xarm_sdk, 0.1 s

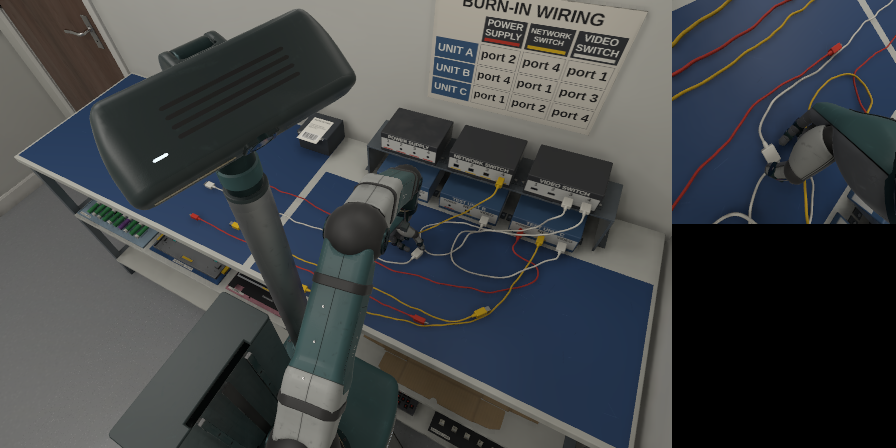R 1 569 886, 60 7 -80, -80 -6 -60, 20, tips 15 21 125, 16 70 125, 6 43 69. Base. Camera 223 -42 1819, -38 49 -78, 86 50 -10
arm.set_servo_cartesian([1.3, 568.6, 886.1, -143.1, 1.1, -85.1])
arm.set_gripper_position(179)
arm.move_thumb(14.9, 21.1, 124.5)
arm.move_index(15.6, 69.5, 125.0)
arm.move_middle(6.2, 43.1, 69.4)
base.move(0.0, 0.0, 0.0)

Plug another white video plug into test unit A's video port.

arm.set_servo_cartesian([0.8, 568.5, 885.4, -143.1, 1.0, -85.1])
arm.set_gripper_position(197)
arm.move_thumb(15.0, 21.0, 124.5)
arm.move_index(14.6, 74.5, 125.0)
arm.move_middle(5.9, 42.5, 72.1)
base.move(0.1, 0.0, 0.0)
